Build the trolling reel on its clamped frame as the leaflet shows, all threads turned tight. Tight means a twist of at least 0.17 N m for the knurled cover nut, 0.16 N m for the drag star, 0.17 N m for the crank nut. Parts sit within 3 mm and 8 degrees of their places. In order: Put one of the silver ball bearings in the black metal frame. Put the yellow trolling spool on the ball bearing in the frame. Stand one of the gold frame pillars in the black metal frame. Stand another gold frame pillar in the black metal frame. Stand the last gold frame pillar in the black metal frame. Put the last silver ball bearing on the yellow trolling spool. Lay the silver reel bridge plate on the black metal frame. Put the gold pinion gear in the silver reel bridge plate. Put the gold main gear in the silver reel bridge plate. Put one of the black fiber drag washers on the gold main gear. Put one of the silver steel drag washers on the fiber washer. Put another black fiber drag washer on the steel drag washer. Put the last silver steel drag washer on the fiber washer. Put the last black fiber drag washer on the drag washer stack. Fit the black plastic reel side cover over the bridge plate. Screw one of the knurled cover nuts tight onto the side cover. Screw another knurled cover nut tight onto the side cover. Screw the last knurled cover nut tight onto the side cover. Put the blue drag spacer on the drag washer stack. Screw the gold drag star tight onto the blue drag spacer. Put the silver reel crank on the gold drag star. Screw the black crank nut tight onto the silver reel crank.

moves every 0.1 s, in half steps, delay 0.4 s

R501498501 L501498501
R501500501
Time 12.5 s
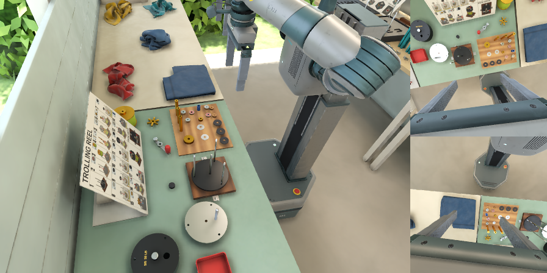C548 R518618519500600500517500401128e520566602 L523615424500600500483500599128e578564361

hold
Re494498500 L504500501e496496499
Re494492500 Le496492496
Re493488501 Le494486494
R504500501e491486503 Le494484494
Re489484503 L501500501e493482493
Re489482503 Le492480491
Re486480503 Le492476491
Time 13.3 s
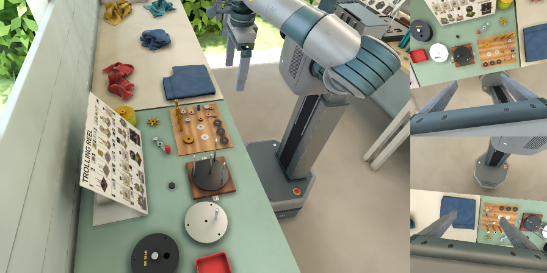C548 R518618519500600500517500401128e519564602 L523615424500600500483500599128e578562360

R501500501e486478503 Le492474491
Re486476503 Le490472490
Re486474503 Le489470491
Re484474501 Le489470491
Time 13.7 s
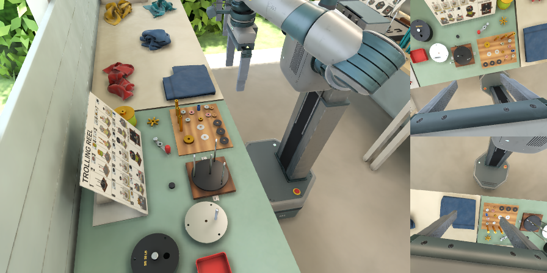C548 R518618519500600500517500401128e518561603 L523615424500600500483500599128e577559359

Re484474501 Le489470491
Re484474501 Le489470491
Re483474500 Le489470491
Re483474500 Le487468493
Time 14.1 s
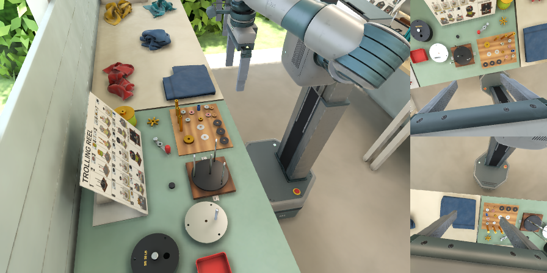C548 R518618519500600500517500401128e516557603 L523615424500600500483500599128e576554358

Re484474498 Le487468493
Re484476498 Le486470494
Re484476498 Le486470494
Re484476498 Le486470494
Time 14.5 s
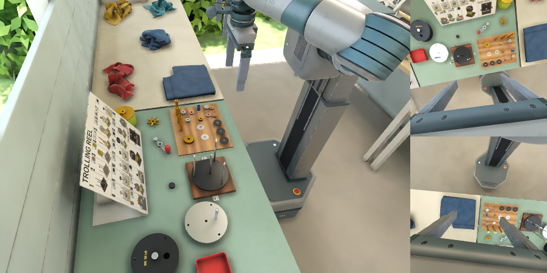C548 R518618519500600500517500401128e513552603 L523615424500600500483500599128e575549356

Re484476498 Le487468496
Re486476497 Le487470496
Re486478497 Le487472496
Re489482497 Le489476497
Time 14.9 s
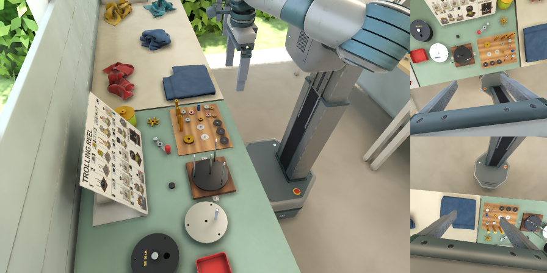C548 R518618519500600500517500401128e511547603 L523615424500600500483500599128e573543355

Re490486498 Le489482497
R503496500e493490498 L503496500e490486498
Re493492498 Le493488498
hold
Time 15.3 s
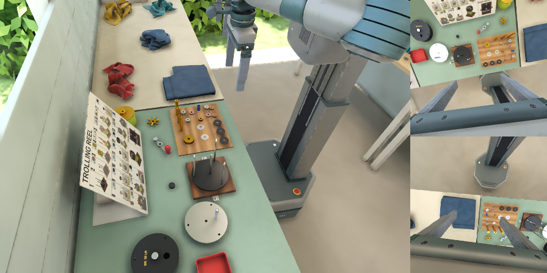C548 R518618519500600500517500401128e509543603 L523615424500600500483500599128e571538354

hold
hold
hold
B501501500
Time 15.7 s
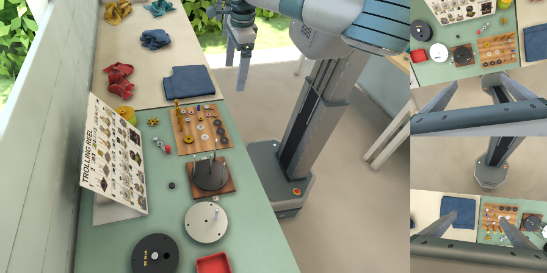C548 R518618518500600500517500401128e508542602 L523615424500600500483500599128e570536354

B504508501
B509519503
B515531504
B520541505
B524549507
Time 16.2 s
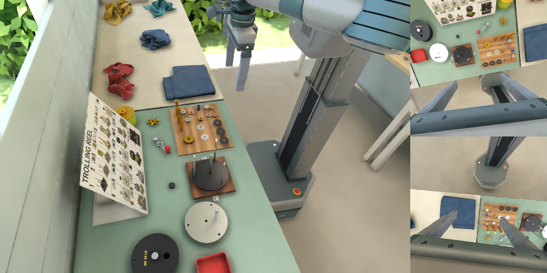C548 R518618518500600500517500401128e507541601 L523615423500600500483500599128e570536352

R502498493 B526554508
B527557508
B527557508
B526554507
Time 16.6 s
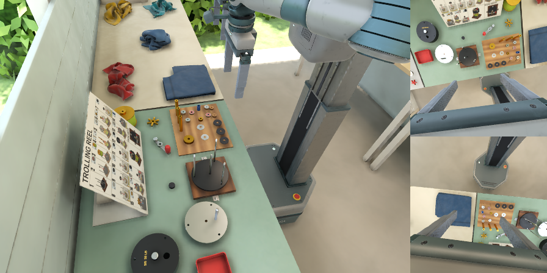C548 R513618502500600500518500402128e500541581 L520615407500600500482500598128e568536334

B524549507
B520542506
B516532505
B511521503
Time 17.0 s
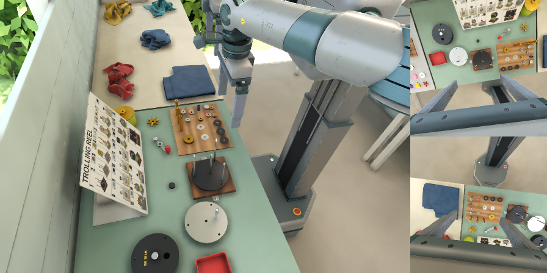C548 R506618472500600500521500402128e492541552 L515615377500600500479500598128e564536307

L504494513 B505510502
hold
hold
hold
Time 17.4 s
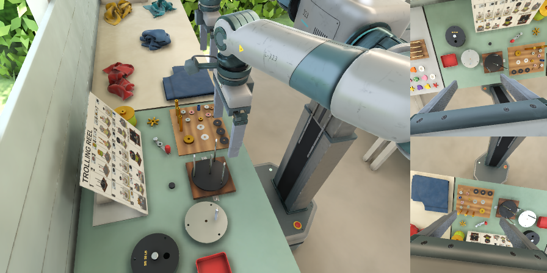C548 R501618451500600501522501403128e486541535 L512615357500600501478499597128e562536290

hold
hold
hold
hold
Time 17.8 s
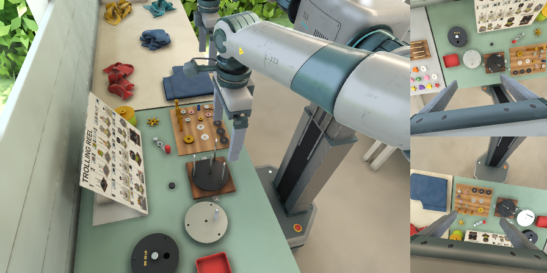C548 R501618452500600500523500403128e486541534 L512614358500600500478500597128e563536290

hold
hold
hold
hold
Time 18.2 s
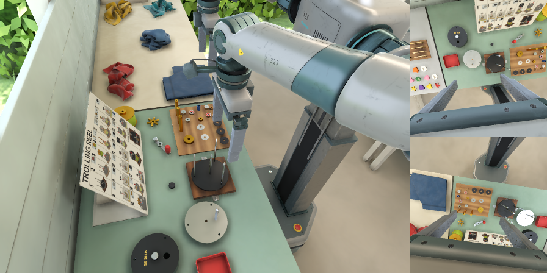C548 R501618450500600500523500403128e486541534 L511615356500600500477500597128e563536289

hold
R500510506500500500460 L506508489
R497526514500500500460 L509516477
R494548525500500500460 L516532456
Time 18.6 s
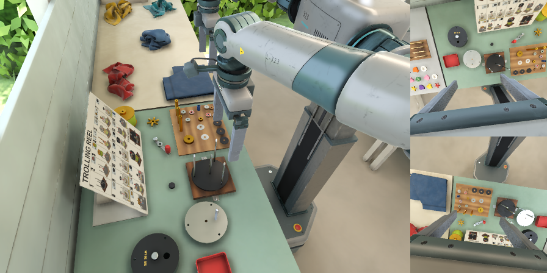C548 R501618451500600500523500403128e486541534 L512615357500600500477500597128e563536289

R490568535500500500460 L522546439
R482590548500500500460e502566548 L529564416
R477610559499500501487e509578558 L534580397
R472624569e516586568 L537590383
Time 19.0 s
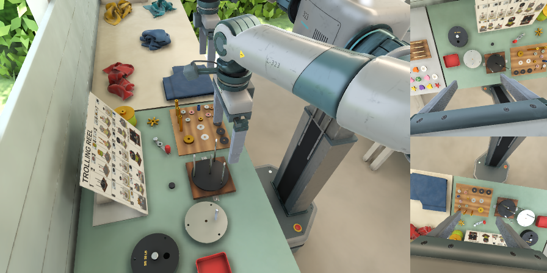C548 R500620452500600500523500403088e486544535 L512616354500600500477500597128e565538287

R471632576e522592568 L541594376499500501500
R471636579e527590568 L541592379
R471640579 L538586387
R472642575 L532574404
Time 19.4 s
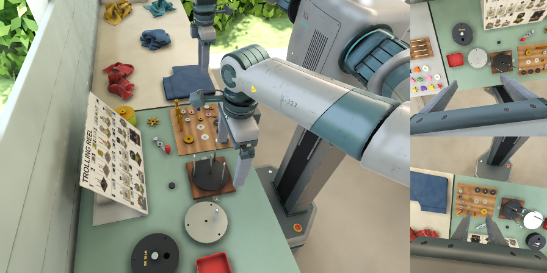C548 R497635460501600500523500403043e487556544 L516627340500600501478499597128e577550279

R472644572501500501500 L526560421
R474648565 L518542444
R478650558e518574521 L513528462
R484644546e511568509
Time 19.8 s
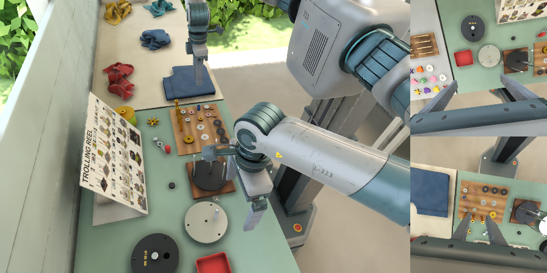C548 R492658472501600499523499403043e492571556 L522642321500600501478499597128e594562273

R488634537e506564497
R494616523e500560489
R497596514e497550486 L503498500
R498568507
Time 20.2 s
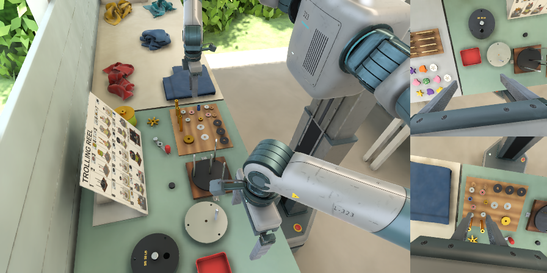C548 R488682482501600500522500403043e495584560 L525650311500600501478499597128e600566272

R500544503
R501524501
hold
L501498501
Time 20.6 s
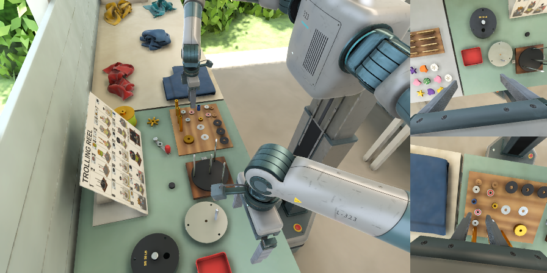C548 R486701485501600500523500403043e495592558 L525650311500600500478500597128e600566272

hold
hold
hold
hold
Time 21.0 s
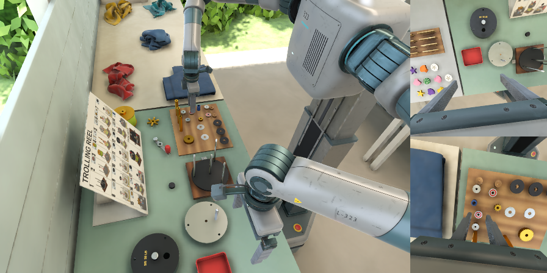C548 R486706486500600500523500403043e495594558 L525650310500600500478500597128e600566272

R504496501 L503496503
hold
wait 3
R501504501
R500512503
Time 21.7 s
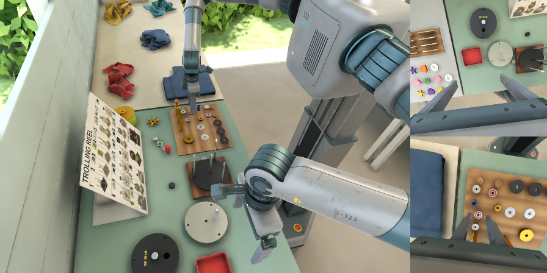C548 R486706486500600500523500403043e495594558 L525650311500600500478500597128e600566272

R500522503
R500530503
R500532503
R500528503
R501520501
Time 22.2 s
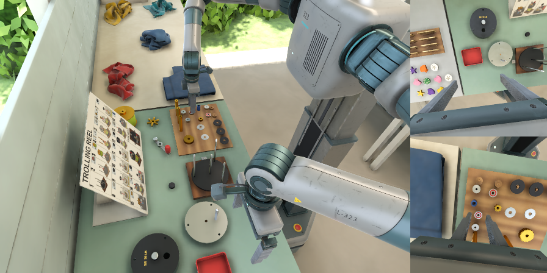C548 R486707486500600500523500403043e495595557 L525650311500600500478500597128e600566272

R501512501500500500460
R501506501500500500460
R501502501500500500460
R501500501
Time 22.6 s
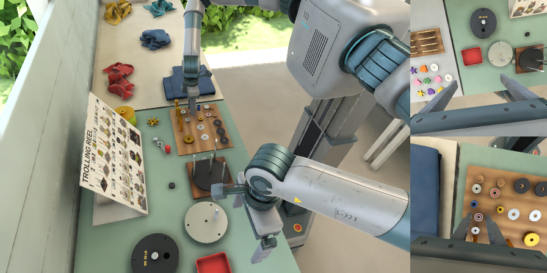C548 R486712486500600500523500403043e495598556 L525650311500600500478500597128e600566272

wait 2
R501486501
R501468499
R504442487
R507422473
R516406445e473458476
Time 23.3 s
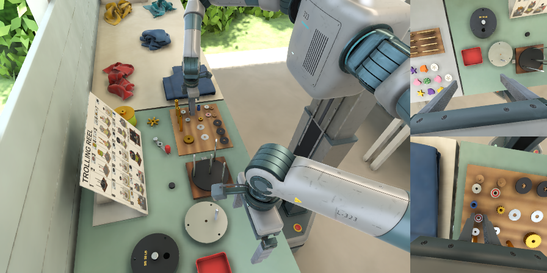C548 R486713486500600500523500403023e495598556 L525650311500600500478500597128e600566272

R521398415e457458447
R527398387500500500500e443464419
R531404369e435468393
R534412358e434474375
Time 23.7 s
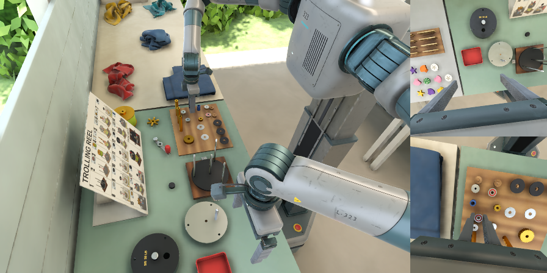C548 R487704483500600500523500403023e494593556 L525650311500600500478500597128e600566272

R537420352e437478358
R539428348e442476347
R540436344
R540442341
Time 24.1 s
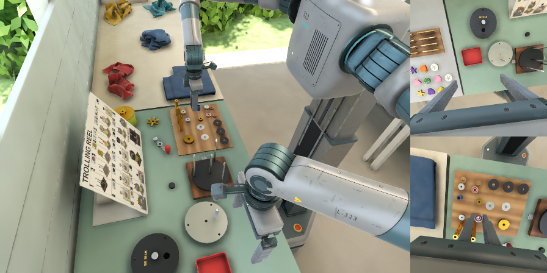C548 R490688465500600500522500403023e484587541 L525650311500600500478500597128e600566272

R539450339
R540456338
R540464338
R539474345e508496336
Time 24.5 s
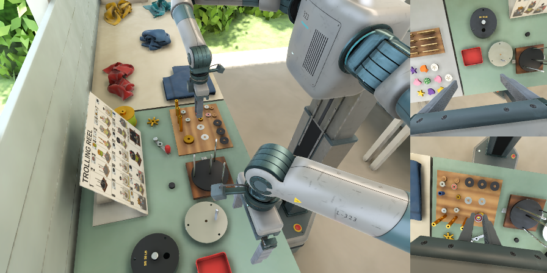C548 R496676440500600501522501403023e475584515 L525650310500600500478500597128e600566272

R536486356e516502350
R530502382e520512377
R525518408e520522408
R516526445e515526444
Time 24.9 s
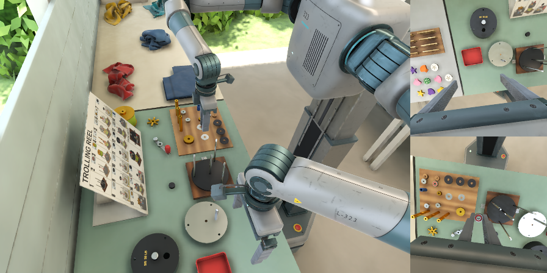C548 R502669413500600501522501403023e474583487 L525650310500600500478500597128e600566272

R509526472e510522468
R503518492e504514487
hold
L503498503
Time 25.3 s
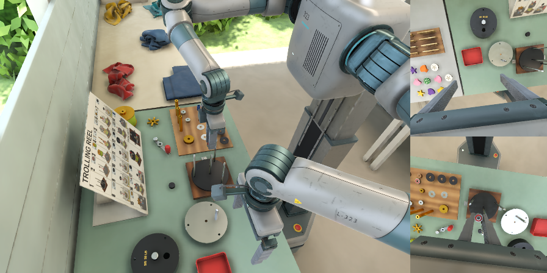C548 R507670393500600501522501403023e477585470 L525650310500600500478500597128e600566272

hold
hold
R501500501
R501504501
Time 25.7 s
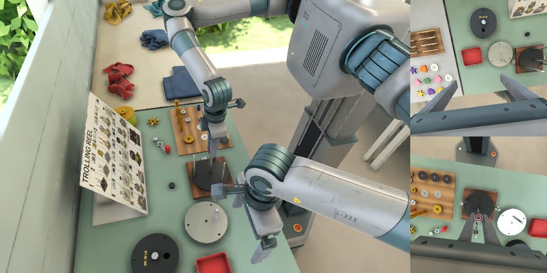C548 R507673391500600500522500403023e477587468 L525650310500600500478500597128e600566272

R503508503
R503510503
R503508503
R501508501
R501506501
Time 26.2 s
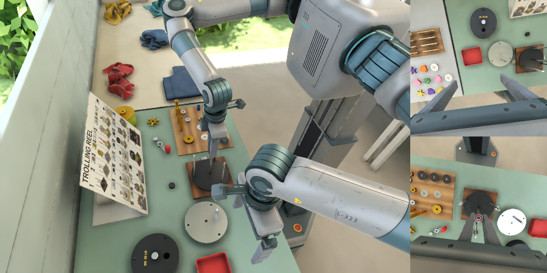C548 R507674391500600500522500403023e477587468 L525650310500600500478500597128e600566272

R501508501
R503508503
R501510504
R501508504
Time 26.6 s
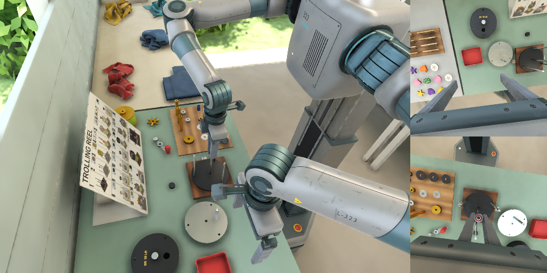C548 R507676391500600500522500403023e477588468 L525650310500600500478500597128e600566272

R500506503
hold
hold
R503498503
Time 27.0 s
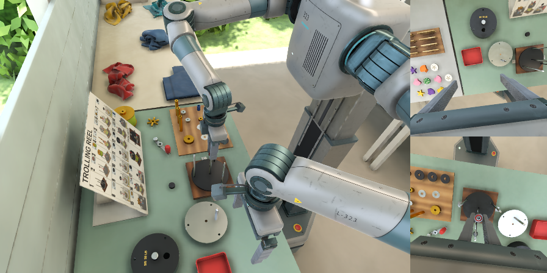C548 R508677391500600500522500403023e478589468 L525650310500600500478500597128e600566272

hold
hold
hold
hold
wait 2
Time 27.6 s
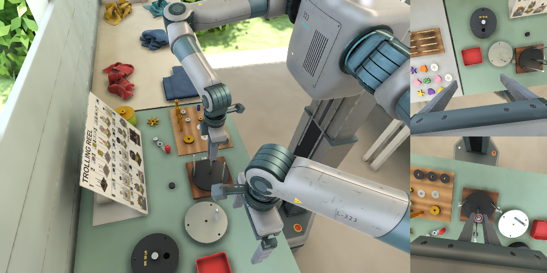C548 R507678391500600500522500403023e478590468 L525650310500600500478500597128e600566272

R501508504
R501520504
R501538504
R503554503
R503576503
R503590503
R501596501
R503590503
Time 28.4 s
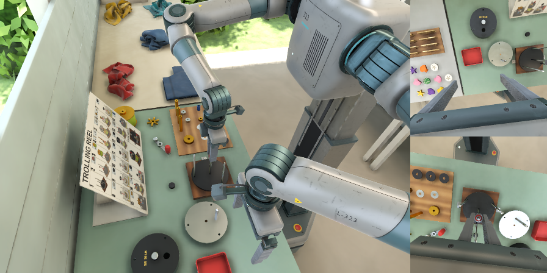C548 R507682391500600500522500403023e478593468 L525650310500600500478500597128e600566272

R501574501
R501558501
R500538503
R500522503
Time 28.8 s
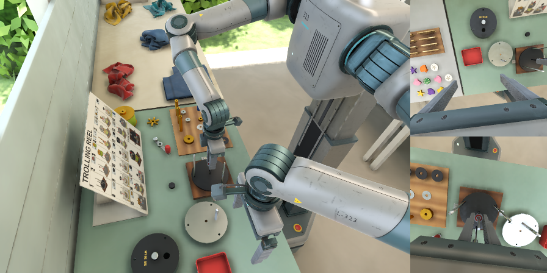C548 R507696391500600500522500403023e481603467 L525650310500600500478500597128e600566272

hold
R503502503
hold
hold
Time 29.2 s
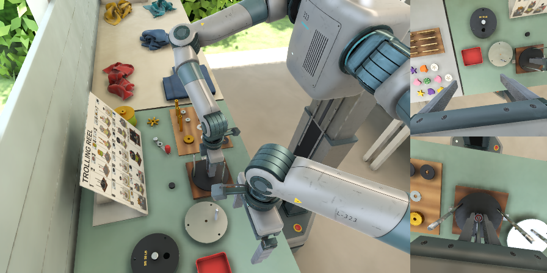C548 R507706391500600500523500403023e482608466 L525650310500600500478500597128e600566272

R503498503500500500513
hold
hold
hold
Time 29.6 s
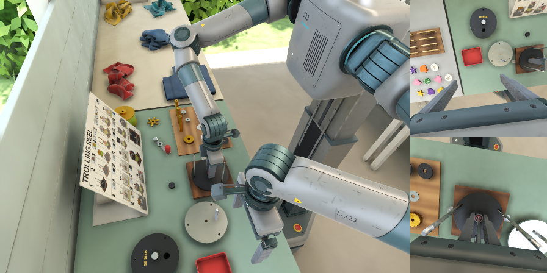C548 R507707391500600500522500403023e482608466 L525650310500600500478500597128e600566272

R501490501
R501478501
R500454503
R500430503
R500402503
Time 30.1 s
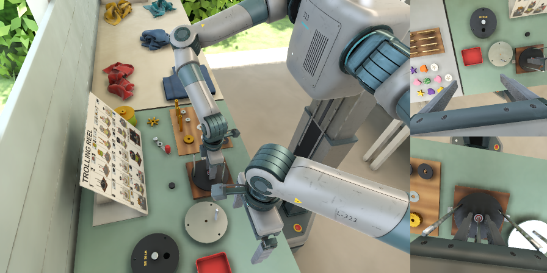C548 R508706391500600500523500403036e482608466 L525650310500600500478500597128e600566272

R501376501
R497358506500502500500
R490346513500506500500
R463364533500514500500
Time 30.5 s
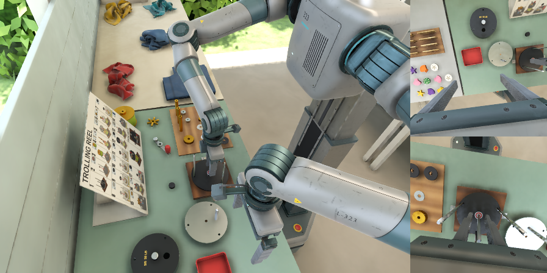C548 R507697391500600500522500403036e480602467 L525650310500600500478500597128e600566272

R427396560500522500500
R394434584500530500500
R374462600501536499500
R369480606501540499500e489476620
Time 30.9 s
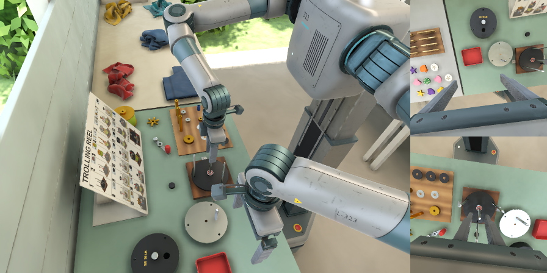C548 R505674393499600500519500402036e477587471 L525650310500600500478500597128e600566272

R366492606500544500500 Le497492500
R367498604500544500500
R367504604500546500500
R367510604501546501500
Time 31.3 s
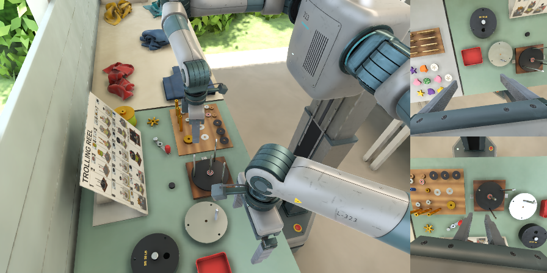C548 R487665407500600500501500400036e473581489 L525650311500600500478500597128e600566272

R367514607501548501500
R366516606501548501500
R366518606500548503500
R367522604500546503500
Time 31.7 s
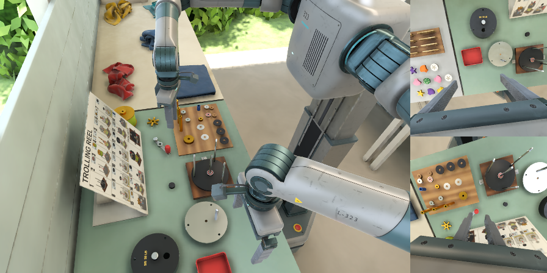C548 R465666423501600500475500403036e474580506 L525650310500600500478500597128e600565272

R370528604500546503500
R370534604500544500500
R371540603500544500500
R376546599500540503500
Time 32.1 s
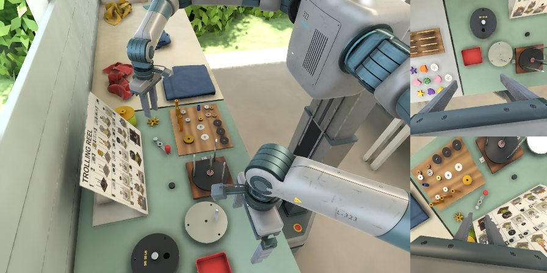C548 R442669440500600500450500413036e475582517 L525650310500600500478500597128e600565272

R387554591500536503500
R407560574500530503500
R431564556500524503500
R459560535501518504509
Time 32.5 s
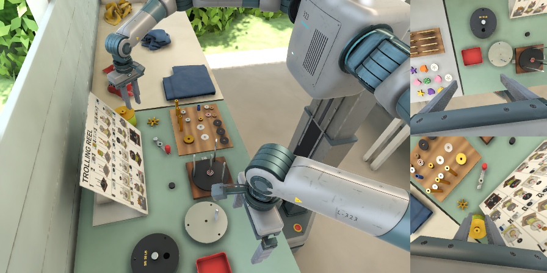C548 R421675457501600500430501428036e476587518 L525650310500600500478500597128e600565272

R479548518
R493530504
R500516503501502501500
hold
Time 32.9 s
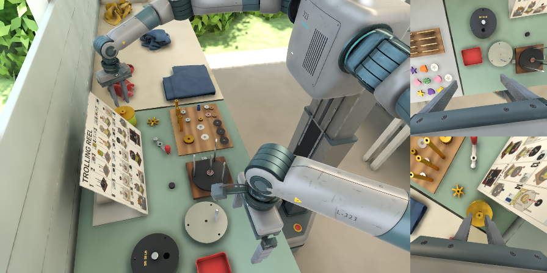C548 R408686467501600499420500440046e476594513 L525650310500600500478500597128e600565272

hold
hold
hold
hold
